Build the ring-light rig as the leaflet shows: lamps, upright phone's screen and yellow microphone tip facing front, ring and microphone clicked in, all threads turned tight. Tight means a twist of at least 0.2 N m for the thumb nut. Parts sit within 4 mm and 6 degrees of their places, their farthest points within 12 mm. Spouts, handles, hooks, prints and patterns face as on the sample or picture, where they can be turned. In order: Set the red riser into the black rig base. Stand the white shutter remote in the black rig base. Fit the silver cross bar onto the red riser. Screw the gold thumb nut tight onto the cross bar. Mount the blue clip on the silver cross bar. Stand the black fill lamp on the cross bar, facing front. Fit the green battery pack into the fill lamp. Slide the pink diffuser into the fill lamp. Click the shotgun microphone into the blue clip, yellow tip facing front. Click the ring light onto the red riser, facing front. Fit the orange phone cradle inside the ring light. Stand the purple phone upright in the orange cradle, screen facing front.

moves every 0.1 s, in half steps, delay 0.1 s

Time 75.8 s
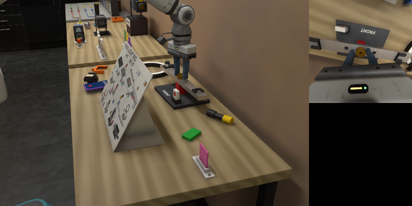C526 R526604520499600500426499567038e452501486

R500500498500382500500
R500500498500382500500
R500500500500382500500
R500498500500382500500
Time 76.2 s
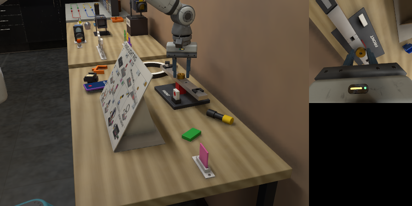C526 R526604520499600500401499490038e452501486

R498498500500382498500
R500498500500382498500
R500500500500382500500
R500500500500382500500
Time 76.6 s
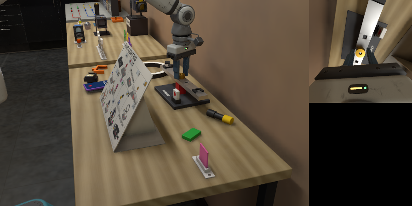C526 R526604520499600500441500419038e452501486

R498500500500382500500
R500498500500390498500
R500500500500430500500
R500500500500472500500
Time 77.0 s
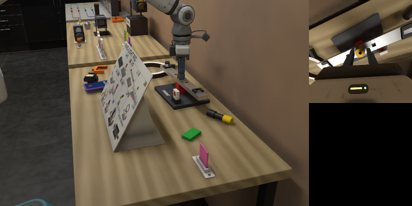C526 R526604520500600500516500401038e452501486

hold
R500498500500500500492
hold
hold
